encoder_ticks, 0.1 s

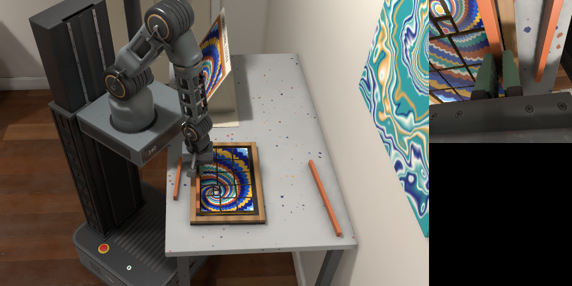R joints -3 28 144 0 7 55, 317 13 892, 0 0 -100, -79 -62 0, 10. Torso joints 587. Base. Camera 929 -745 2007, -41 57 -71, 80 60 1
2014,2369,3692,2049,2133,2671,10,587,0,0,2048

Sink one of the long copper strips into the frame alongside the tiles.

2021,2395,3683,2158,2121,2555,0,587,0,0,2048
